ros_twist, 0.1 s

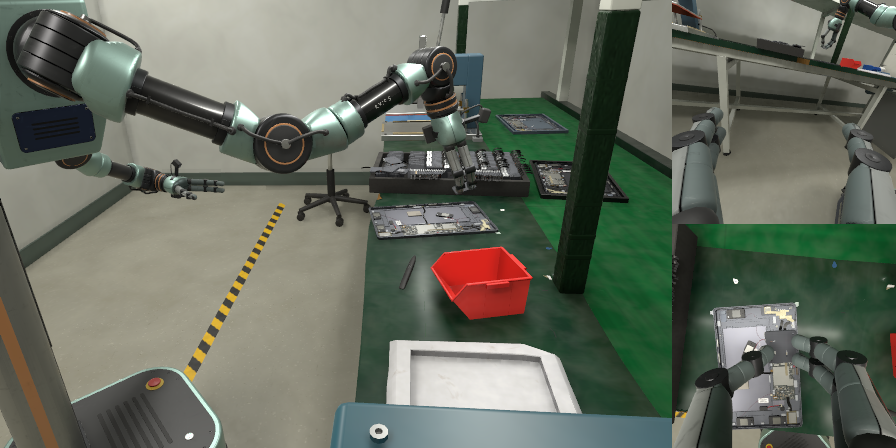R 682 -468 859, 25 -18 -95, -59 -81 -1, 19, tips 0 -19 144, 12 16 146, -12 16 146. L 480 348 673, 51 -86 -9, -85 -51 14, 126, tips 0 75 145, 12 -74 147, -12 -74 147. Camera -78 -1029 1191, 56 72 -41, 78 -63 -4

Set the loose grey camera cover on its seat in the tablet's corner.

right_twist: {linear: {x: -0.005, y: -0.008, z: -0.033}, angular: {x: 0.00, y: 0.00, z: 0.00}}
right_gripper: {position: 0.004}
right_thumb: {thumb_x: 0.000, thumb_y: 0.000, thumb_z: 0.000}
right_index: {index_x: 0.000, index_y: 0.000, index_z: 0.000}
right_middle: {middle_x: 0.000, middle_y: 0.000, middle_z: 0.000}
left_twist: {linear: {x: -0.008, y: 0.001, z: -0.023}, angular: {x: 0.00, y: 0.00, z: 0.00}}
left_gripper: {position: 0.126}
left_thumb: {thumb_x: 0.000, thumb_y: 0.000, thumb_z: 0.000}
left_index: {index_x: 0.000, index_y: 0.000, index_z: 0.000}
left_middle: {middle_x: 0.000, middle_y: 0.000, middle_z: 0.000}
